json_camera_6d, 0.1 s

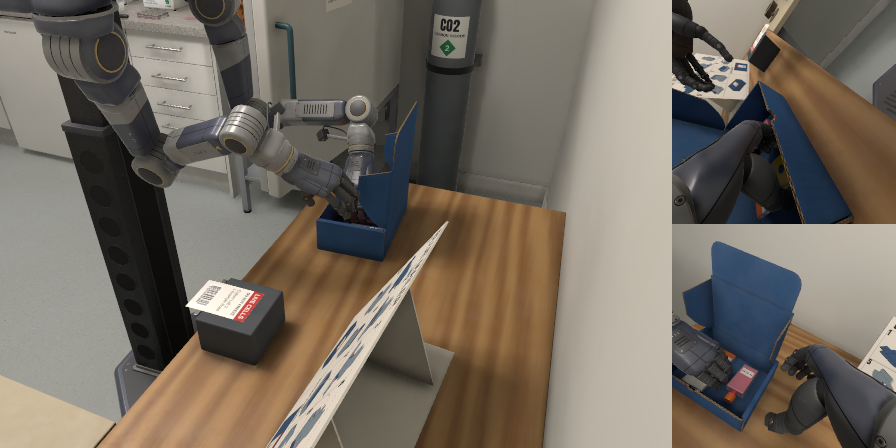R -12 -45 1069, 18 60 78, 97 3 -25, 65, tips 15 7 124, 21 87 125, 4 88 125, -13 87 122, -28 89 109. L 54 -30 1287, 21 85 48, 33 -52 79, 71, tips 13 -5 124, 19 -91 124, 4 -92 125, -13 -93 121, -27 -93 108. Base. Camera 1507, -1 -83 -56
{"right": {"position": [-0.012, -0.045, 1.069], "rotation": [0.177, -0.796, 0.579, 0.968, 0.035, -0.248], "gripper": 0.065, "thumb": [0.015, 0.007, 0.124], "index": [0.021, 0.087, 0.125], "middle": [0.004, 0.088, 0.125], "ring": [-0.013, 0.087, 0.122], "little": [-0.028, 0.089, 0.109]}, "left": {"position": [0.054, -0.030, 1.287], "rotation": [-0.921, 0.012, 0.390, 0.327, -0.521, 0.788], "gripper": 0.071, "thumb": [0.013, -0.005, 0.124], "index": [0.019, -0.091, 0.124], "middle": [0.004, -0.092, 0.125], "ring": [-0.013, -0.093, 0.121], "little": [-0.027, -0.093, 0.108]}, "base": [0.000, 0.000, 0.000]}

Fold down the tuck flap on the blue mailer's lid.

{"right": {"position": [-0.011, -0.044, 1.070], "rotation": [0.177, -0.796, 0.579, 0.968, 0.035, -0.247], "gripper": 0.066, "thumb": [0.015, 0.007, 0.124], "index": [0.021, 0.087, 0.125], "middle": [0.004, 0.087, 0.125], "ring": [-0.013, 0.087, 0.122], "little": [-0.028, 0.089, 0.109]}, "left": {"position": [0.055, -0.020, 1.296], "rotation": [-0.923, 0.003, 0.384, 0.320, -0.547, 0.773], "gripper": 0.074, "thumb": [0.015, -0.003, 0.124], "index": [0.021, -0.091, 0.125], "middle": [0.004, -0.092, 0.125], "ring": [-0.013, -0.092, 0.121], "little": [-0.028, -0.095, 0.108]}, "base": [0.000, 0.000, 0.000]}
